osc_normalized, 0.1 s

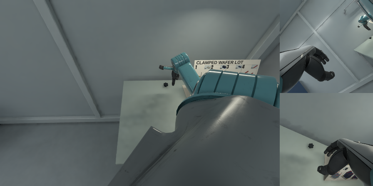R 255 -650 892, -5 4 -100, 20 -98 -5, 48, tips 15 15 124, 21 78 126, 4 78 125. L 297 290 1037, 40 -51 -76, -52 56 -64, 40, tips 15 -20 124, 22 -74 125, 4 -74 125. Base. Head -54 49. Camera 96 -63 1415, 39 -53 -75, -81 -59 0

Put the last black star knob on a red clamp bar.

[0.074, -0.048, -0.095, -0.010, -0.020, -0.032, 0.00, 0.000, 0.000, 0.000, 0.000, 0.000, 0.000, 0.000, 0.000, 0.000, 0.000, 0.000, 0.000, 0.000, 0.000, 0.000, 0.17, 0.000, 0.000, 0.000, 0.000, 0.000, 0.000, 0.000, 0.000, 0.000, 0.000, 0.000, 0.000, 0.000, 0.000]
